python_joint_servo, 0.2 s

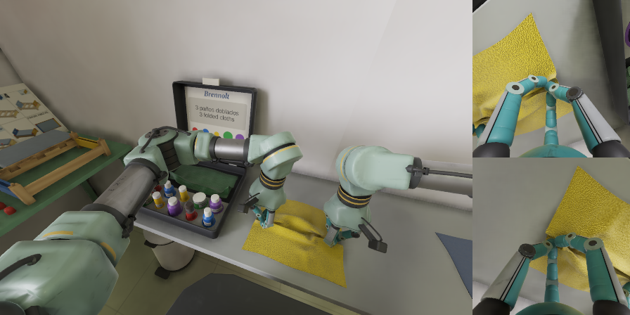R joints 101 30 -103 113 127 -102 26, 443 -129 23, 0 -9 -100, 5 99 -9, 5, tips 0 2 145, 12 8 140, -12 9 148. L joints 86 22 -83 110 -137 127 133, 437 73 23, 0 9 -100, -2 100 9, 8, tips 0 -4 145, 13 -9 147, -14 -9 141. Torso joints 246. Base. Head 20 36. Camera 109 30 477, 76 28 -59, 34 -94 0
right.servo_j([1.769, 0.520, -1.803, 1.967, 2.217, -1.780, 0.447])
right.gripper.move(0.005)
right.move_thumb(0.000, 0.002, 0.145)
right.move_index(0.012, 0.008, 0.140)
right.move_middle(-0.012, 0.009, 0.148)
left.servo_j([1.500, 0.387, -1.446, 1.919, -2.396, 2.214, 2.328])
left.gripper.move(0.008)
left.move_thumb(0.000, -0.004, 0.145)
left.move_index(0.013, -0.009, 0.147)
left.move_middle(-0.014, -0.009, 0.141)
torso.move(0.246)
base.move(0.000, 0.000, 0.000)
head.move(0.349, 0.629)

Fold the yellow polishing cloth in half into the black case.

right.servo_j([1.795, 0.520, -1.800, 1.961, 2.249, -1.790, 0.442])
right.gripper.move(0.016)
right.move_thumb(0.000, 0.017, 0.136)
right.move_index(0.013, 0.008, 0.140)
right.move_middle(0.015, -0.009, 0.130)
left.servo_j([1.521, 0.385, -1.438, 1.916, -2.380, 2.228, 2.321])
left.gripper.move(0.011)
left.move_thumb(0.000, -0.017, 0.136)
left.move_index(-0.010, 0.005, 0.132)
left.move_middle(-0.011, -0.006, 0.139)
